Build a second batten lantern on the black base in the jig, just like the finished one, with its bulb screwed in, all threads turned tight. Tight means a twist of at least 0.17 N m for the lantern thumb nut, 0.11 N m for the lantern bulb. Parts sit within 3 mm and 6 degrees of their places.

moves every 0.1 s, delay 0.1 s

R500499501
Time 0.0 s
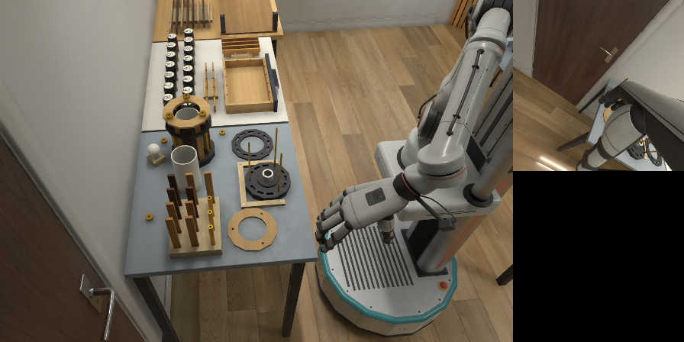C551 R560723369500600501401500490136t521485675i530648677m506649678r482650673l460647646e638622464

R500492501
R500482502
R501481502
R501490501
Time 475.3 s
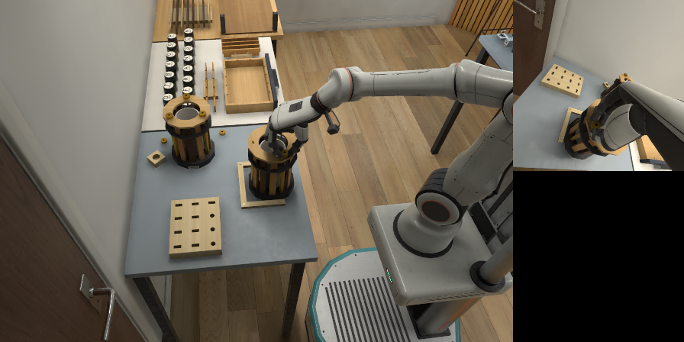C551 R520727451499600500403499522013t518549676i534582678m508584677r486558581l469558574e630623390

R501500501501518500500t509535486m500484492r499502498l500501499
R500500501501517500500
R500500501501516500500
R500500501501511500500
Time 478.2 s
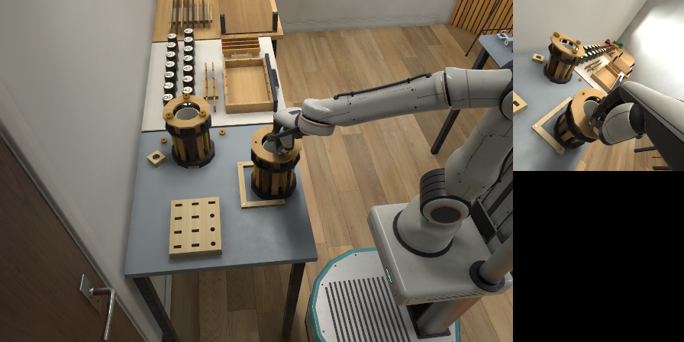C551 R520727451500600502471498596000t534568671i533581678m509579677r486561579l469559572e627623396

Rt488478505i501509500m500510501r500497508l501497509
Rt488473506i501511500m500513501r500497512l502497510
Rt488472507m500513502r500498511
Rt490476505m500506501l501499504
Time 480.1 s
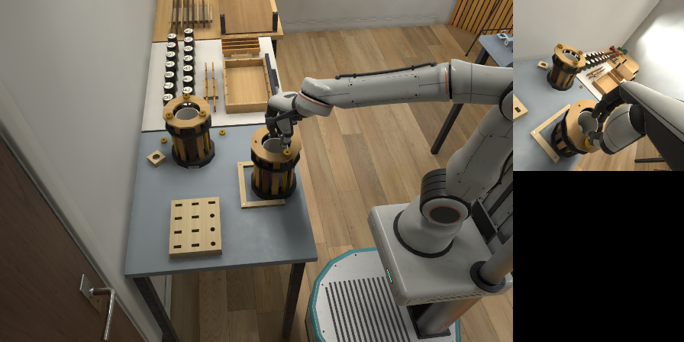C551 R514717458501600501461499592031t521540677i534593678m509593678r486557594l470555584e625623396

R470501544500483501500
R471501543501483502500
R471503545502482502500
R471504545502482502500
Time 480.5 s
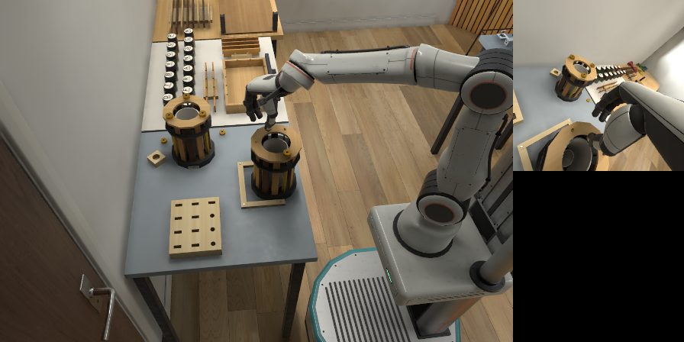C551 R501718477501600500438501578038t521537677i534596678m509596678r486557594l470555584e611623403

R471507544501483502500
R472509543501483502500
R472511543501483502500
R472512542501483502500
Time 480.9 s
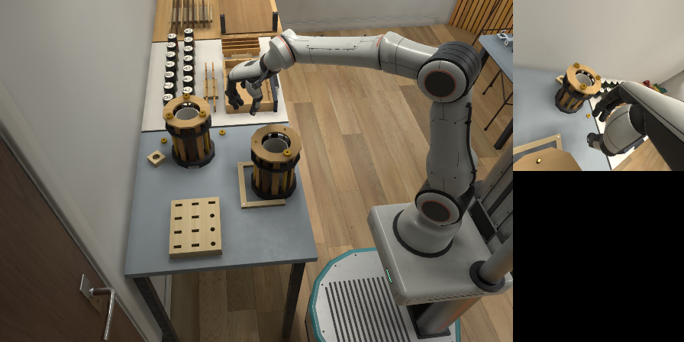C551 R487721496501600501419500559038t521536677i534596678m509596678r486557594l470555584e595629417

R472514542500484503500
R472517541500484503500
R474523537500485502500
R476530534501486502500
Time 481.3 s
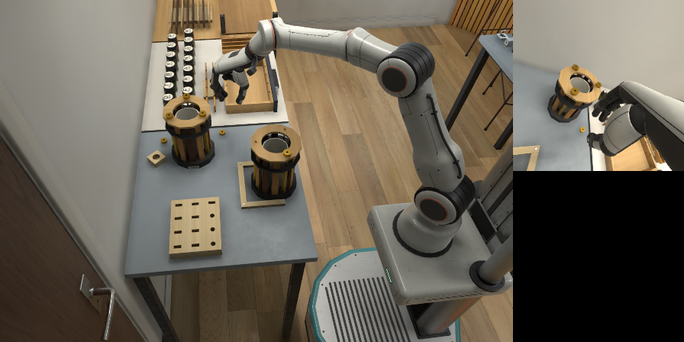C551 R475727514500600500407500536038t521536677i534596678m509596678r486557594l470555584e581642435

R481539527501489502500
R488545518500493502500
R493550509500496502500
R497553504501498502500
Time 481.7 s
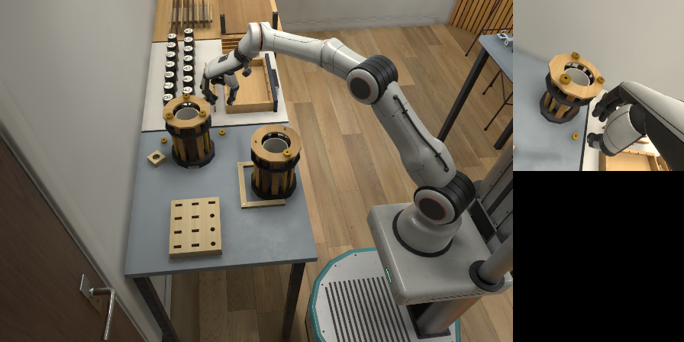C551 R466743526500600500402500520038t521536677i534596678m509596678r486557594l470555584e570660450

R500552501
R501550499
R501541499
R501531498
